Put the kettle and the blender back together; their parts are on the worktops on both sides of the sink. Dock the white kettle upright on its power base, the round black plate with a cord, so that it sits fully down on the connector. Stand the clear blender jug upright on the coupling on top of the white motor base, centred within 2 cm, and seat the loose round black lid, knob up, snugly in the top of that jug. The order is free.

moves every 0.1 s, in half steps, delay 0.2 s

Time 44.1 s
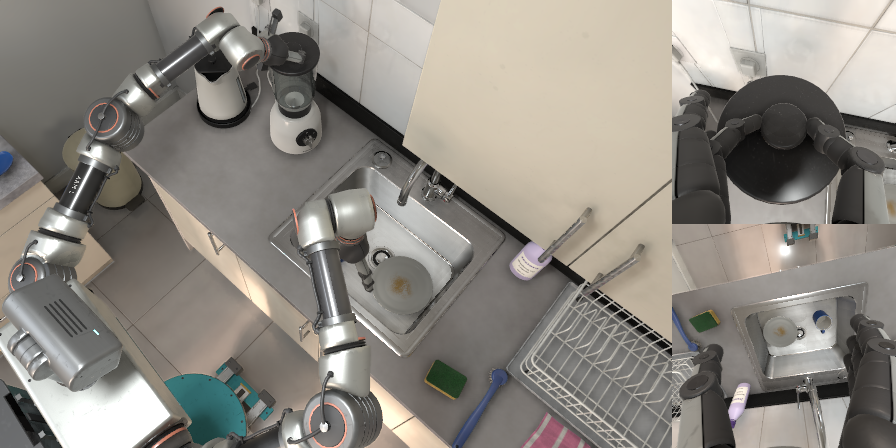C564 R514759357500600500433500574126t500425645i523574647m500574647r477574647e511717273 L479760508543563564583499445043t500532644i523420645m500471646r477420644e384743431

L509544513
L510548515
hold
L508542515
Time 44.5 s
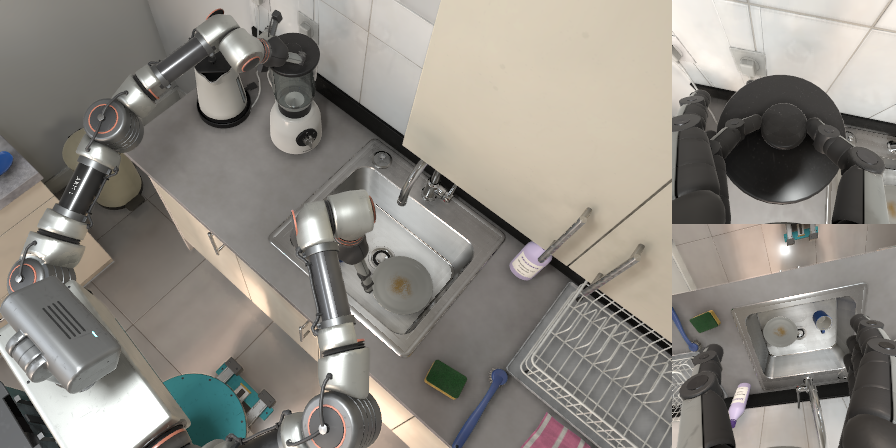C564 R514758356500600501433500574126t500425645i523574647m500574647r477574647e511717273 L479761508544562565583499445043t500532644i523420645m500471646r477420644e384744431

hold
hold
L506530510
L502520507
L503510505
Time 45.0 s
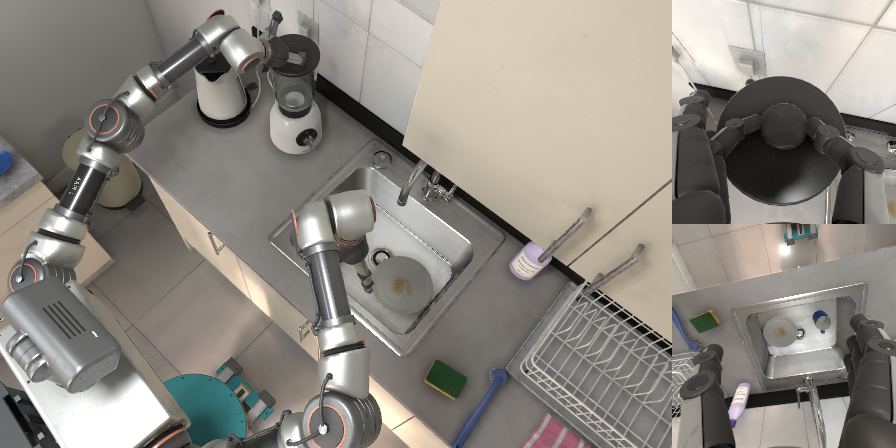C564 R514758356500600500433500574126t500425645i523574647m500574647r477574647e511717273 L480762508544563564583499445043t500532644i523420645m500470646r477420644e385744431

L501502502t500480494m500531489
L499502502t500493499m500511498r500501500
L500502500t500501500m500500501r500499500
L500502500t500501500m500499500r500499500
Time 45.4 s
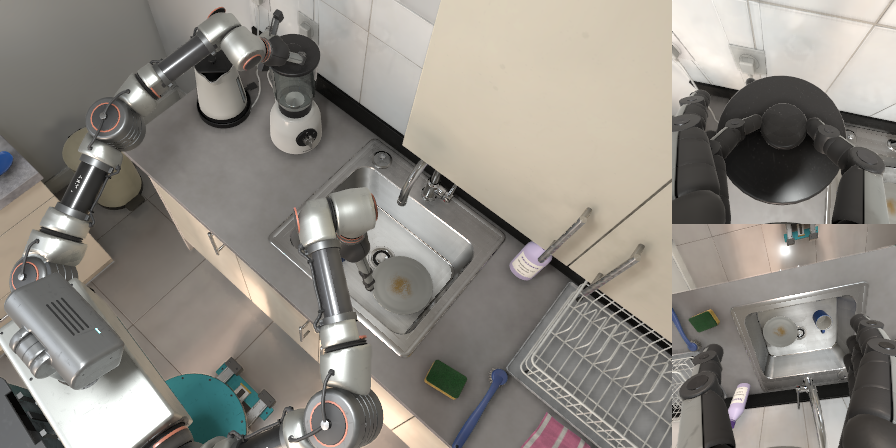C564 R515759357500600500433500575126t500425645i523574647m500574647r477574647e511717273 L480761508543564564583499445044t500532644i523420645m500471646r477420644e385743431

Lt500501500m500499500
Lt500502500m500498500r500501500
Lt500506500i500496498m500494500r500497498
Lt500509500i500488493m500491500r500487493
Lt500510500i500487492m500490500r500483490
Lt500509500i500488492m500492500r500485490
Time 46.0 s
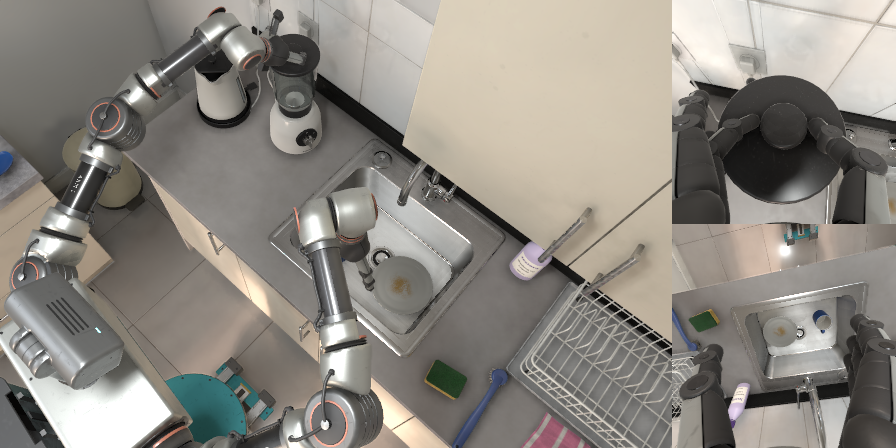C564 R514759357500600500433500574126t500425645i523574647m500574647r477574647e511717273 L480761508543564564583500445053t500536644i523419644m500466646r477418643e385743431

Lt500507500i500489492m500494500r500490492
Li500490492r500494495
L500498500t500507500m500493500r500496497
L495486495t500513500i500496496m500487500
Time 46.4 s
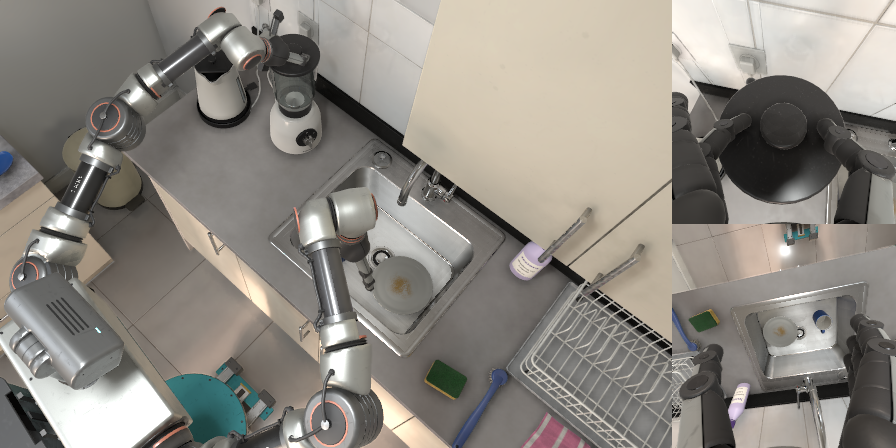C564 R515759357500600500433500574126t500425645i523574647m500574647r477574647e511717273 L480761508542564564583500445070t500545644i523403634m500458646r477401632e385743431

L491470487t500514500m500485500r500499499
L481456472t500510500
L469452454t500499500m500501500
L458458436t500502500m500499500e430462505
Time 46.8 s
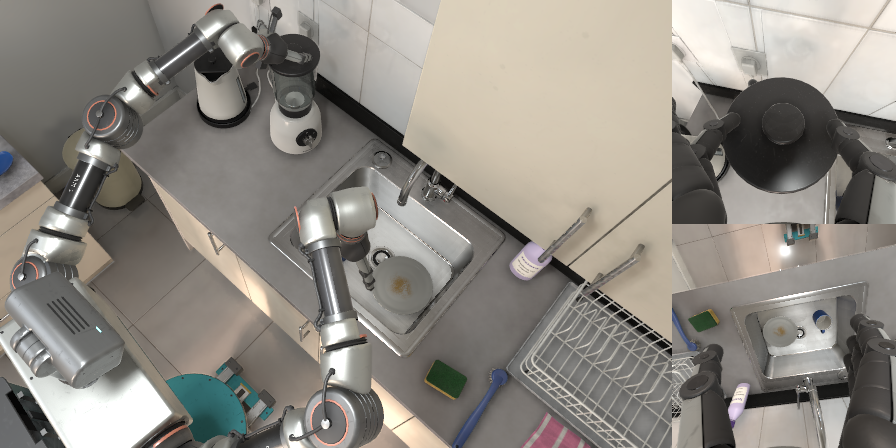C564 R515759358500600500433500574126t500425645i523574647m500574647r477574647e511717273 L478757506542564564583500445095t500557645i523398630m500444647r477398630e383741431

L449470425t500508500m500494500
L446478420t500513500m500486500
L446480420t500517500m500484500
L450482426t500512500
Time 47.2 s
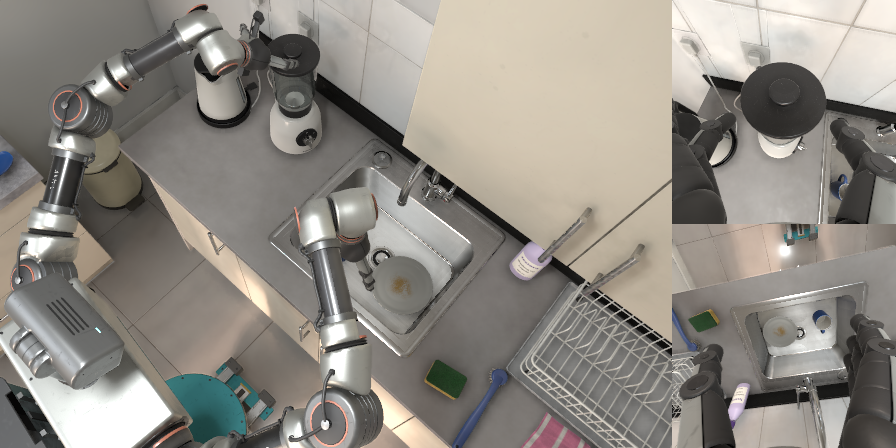C564 R514759357500600500433500574126t500425645i523574647m500574647r477574647e511717273 L468749491543564564583500445104t500561645i523398629m500440647r477398629e369734432

L458484434
L468488451
L480492469
L492496485
